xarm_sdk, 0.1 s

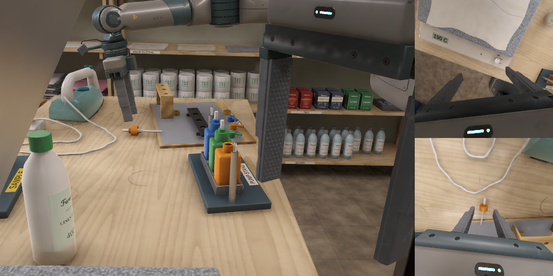R 749 -185 926, -18 1 -98, -2 -100 0, 55. L 443 599 1110, 0 0 -100, 50 -86 0, 128. Base. Camera 545 895 1278, -1 -93 -36, -100 0 3
right.set_servo_cartesian([748.9, -184.8, 926.2, -179.9, 10.1, -1.1])
right.set_gripper_position(368)
left.set_servo_cartesian([443.2, 598.6, 1109.7, 180.0, 0.0, 30.2])
left.set_gripper_position(850)
base.move(0.0, 0.0, 0.0)

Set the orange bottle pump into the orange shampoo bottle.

right.set_servo_cartesian([748.2, -185.1, 922.2, -179.8, 10.1, -1.1])
left.set_servo_cartesian([443.4, 598.5, 1109.8, 180.0, 0.0, 30.2])
